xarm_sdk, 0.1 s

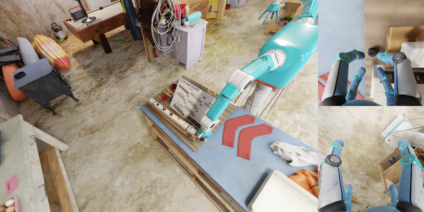R 309 -374 1257, 0 1 -100, 1 100 1, 126, tips 0 -73 123, 72 0 123, 0 72 123, -72 0 123. L 69 763 894, 1 0 -100, 68 73 1, 38, tips 0 25 123, 25 0 123, 0 -26 123, -25 0 123. Base. Camera -130 1198 1849, 54 -32 -78, -64 -75 -14
right.set_servo_cartesian([308.9, -373.6, 1256.5, 179.5, 0.2, 179.3])
right.set_gripper_position(850)
right.move_thumb(0.0, -72.6, 123.2)
right.move_index(72.4, 0.0, 123.3)
right.move_middle(0.0, 72.4, 123.3)
right.move_ring(-72.5, 0.0, 123.2)
left.set_servo_cartesian([69.0, 762.8, 894.1, 179.6, 0.7, 137.0])
left.set_gripper_position(253)
left.move_thumb(0.0, 25.3, 123.1)
left.move_index(25.2, 0.0, 122.8)
left.move_middle(0.0, -25.6, 123.2)
left.move_ring(-25.4, 0.0, 123.1)
base.move(0.0, 0.0, 0.0)

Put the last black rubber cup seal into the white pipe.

right.set_servo_cartesian([308.9, -373.4, 1256.5, 179.5, 0.2, 179.3])
right.move_thumb(0.0, -72.5, 123.2)
right.move_index(72.3, 0.0, 123.3)
right.move_middle(0.0, 72.3, 123.3)
right.move_ring(-72.3, 0.0, 123.3)
left.set_servo_cartesian([69.4, 762.3, 876.2, 179.6, 0.6, 137.1])
left.set_gripper_position(254)
left.move_thumb(0.0, 25.4, 123.1)
left.move_index(25.1, 0.0, 122.7)
left.move_middle(0.0, -25.2, 123.1)
left.move_ring(-25.5, 0.0, 123.0)
